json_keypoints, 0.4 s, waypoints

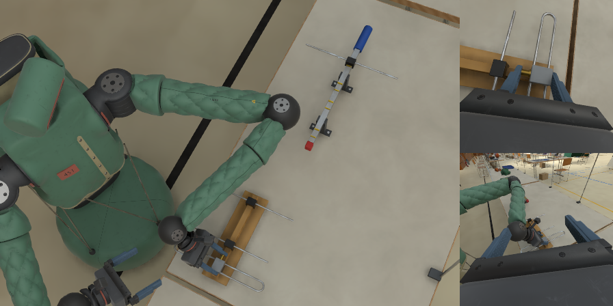R 628 -56 356, 10 96 -28, 98 -5 17, 110. L 681 123 59, 63 23 -74, 35 -94 0, 56. Camera 1120 -39 1872, -35 22 -91, 67 74 -8
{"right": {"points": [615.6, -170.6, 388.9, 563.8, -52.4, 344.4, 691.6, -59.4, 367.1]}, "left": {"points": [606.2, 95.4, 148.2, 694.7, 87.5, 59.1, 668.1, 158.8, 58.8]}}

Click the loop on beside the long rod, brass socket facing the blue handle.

{"right": {"points": [615.7, -170.6, 388.7, 564.0, -52.4, 344.2, 691.8, -59.3, 367.0]}, "left": {"points": [600.9, 116.9, 221.4, 687.8, 113.6, 132.3, 664.6, 175.7, 132.1]}}
